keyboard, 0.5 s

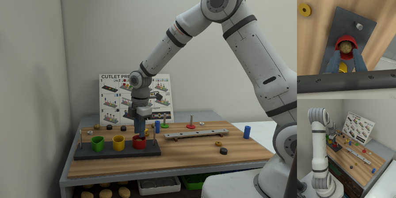R -28 373 765, -1 100 1, 55 1 -83, 28. Base. Camera 469, 1 29 96, 100 -3 0

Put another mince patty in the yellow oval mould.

> d7 r22 w24 q11 z22
